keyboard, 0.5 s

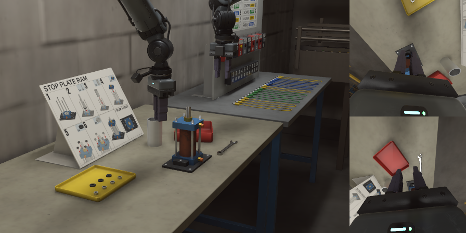R 187 309 1748, 0 100 0, 89 0 -45, 30. L -41 379 1385, 0 100 0, -44 0 90, 16. Base. Camera 564, 0 26 96, 100 -1 0

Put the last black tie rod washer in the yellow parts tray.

L> a99 f63 s75 e9 x4
